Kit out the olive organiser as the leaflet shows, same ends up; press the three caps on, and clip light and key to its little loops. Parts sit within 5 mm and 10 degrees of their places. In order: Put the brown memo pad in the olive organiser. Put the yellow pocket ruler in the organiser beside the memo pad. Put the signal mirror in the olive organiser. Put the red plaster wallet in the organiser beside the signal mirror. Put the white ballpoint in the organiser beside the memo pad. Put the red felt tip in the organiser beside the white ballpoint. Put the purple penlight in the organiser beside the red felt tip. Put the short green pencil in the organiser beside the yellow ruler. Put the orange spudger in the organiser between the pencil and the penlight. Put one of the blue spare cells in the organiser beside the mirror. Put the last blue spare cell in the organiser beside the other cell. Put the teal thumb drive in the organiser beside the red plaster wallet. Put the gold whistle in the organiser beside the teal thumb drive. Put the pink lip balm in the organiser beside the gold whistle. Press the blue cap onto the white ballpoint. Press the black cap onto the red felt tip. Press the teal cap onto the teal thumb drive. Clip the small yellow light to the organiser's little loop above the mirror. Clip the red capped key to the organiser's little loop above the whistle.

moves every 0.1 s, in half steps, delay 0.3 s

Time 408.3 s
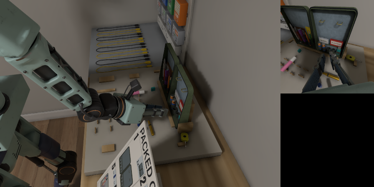C543 R515637367566560544566480428019e439516312

R486496500457468523500
R484496499457468523500
R484496499456466525500
R485496497457466526500
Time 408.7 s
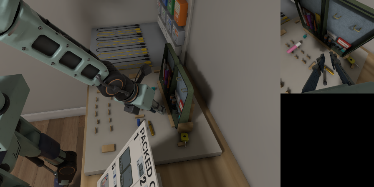C543 R512636367542583536586476456022e434513310

R485498497458466525500
R485502494461464524500
R486506492471462521500
R489510495481464516500
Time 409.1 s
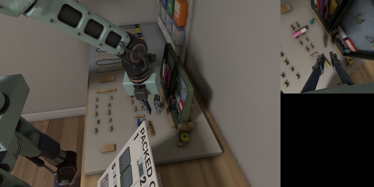C543 R509635367519597514598483487022e439513318

R492520497491478509500
R496526499498492503500
R498520499
R500510500500500500500
